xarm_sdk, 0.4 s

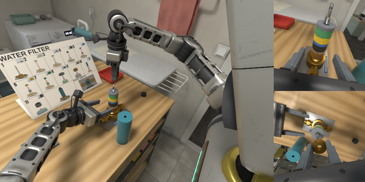R 488 -215 251, 0 0 -100, 46 -89 0, 31. L 494 -147 114, -6 -94 -34, -100 7 0, 68. Base. Camera 171 179 584, 36 -69 -63, -83 -54 13
right.set_servo_cartesian([487.5, -215.0, 251.0, 179.9, -0.2, 27.2])
right.set_gripper_position(238)
left.set_servo_cartesian([494.4, -147.4, 113.8, -179.8, -70.1, -94.1])
left.set_gripper_position(527)
base.move(0.0, 0.0, 0.0)

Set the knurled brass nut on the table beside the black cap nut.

right.set_servo_cartesian([469.0, -275.4, 217.3, 179.9, 0.0, -17.9])
right.set_gripper_position(0)
left.set_servo_cartesian([494.0, -147.7, 113.7, -179.8, -70.0, -94.1])
base.move(-0.3, -0.1, 0.0)
